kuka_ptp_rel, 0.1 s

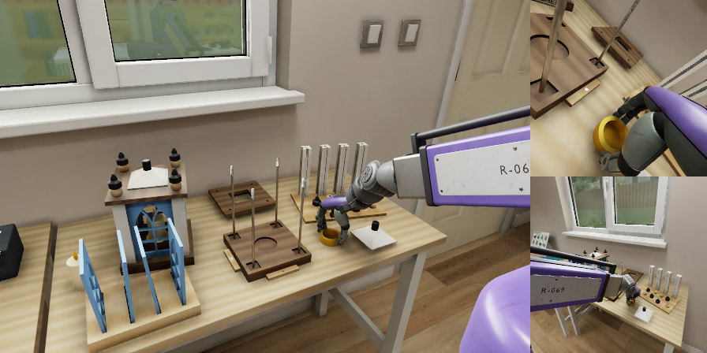R joints 7 61 65 24 -28 -36, 630 -18 23, 0 0 -100, 98 20 0, 51, tips 15 13 122, 24 78 123, 6 78 123, -8 31 78, -18 32 71. Torso joints 708. Base. Camera 20 427 550, 82 -35 -44, -38 -92 1

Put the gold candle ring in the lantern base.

GRIP(33.5)
SET_thumb({thumb_x 0.6, thumb_y 5.1, thumb_z -2.1})
SET_index({index_x 0.0, index_y -3.2, index_z -1.0})
SET_middle({middle_x 0.0, middle_y -3.6, middle_z -1.2})
